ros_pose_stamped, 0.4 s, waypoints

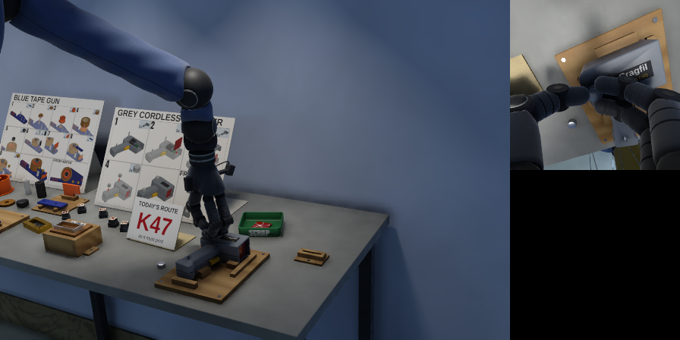R 598 -670 888, -1 -1 -100, -90 -43 1, 5, tips 0 -18 158, 15 8 159, -15 10 160. Camera -708 -585 1520, 93 -14 -34, -17 -98 -5
pose: {position: {x: 0.5985, y: -0.6701, z: 0.8881}, orientation: {x: 0.847, y: -0.532, z: -0.002, w: 0.005}}
gripper: {position: 0.0048}
thumb: {thumb_x: 0.0000, thumb_y: -0.0181, thumb_z: 0.1576}
index: {index_x: 0.0152, index_y: 0.0084, index_z: 0.1594}
middle: {middle_x: -0.0152, middle_y: 0.0099, middle_z: 0.1601}

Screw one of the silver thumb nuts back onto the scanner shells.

pose: {position: {x: 0.5989, y: -0.6698, z: 0.8876}, orientation: {x: 0.563, y: -0.827, z: -0.001, w: 0.005}}
gripper: {position: 0.0000}
thumb: {thumb_x: 0.0000, thumb_y: -0.0101, thumb_z: 0.1546}
index: {index_x: 0.0152, index_y: 0.0014, index_z: 0.1565}
middle: {middle_x: -0.0152, middle_y: 0.0019, middle_z: 0.1561}
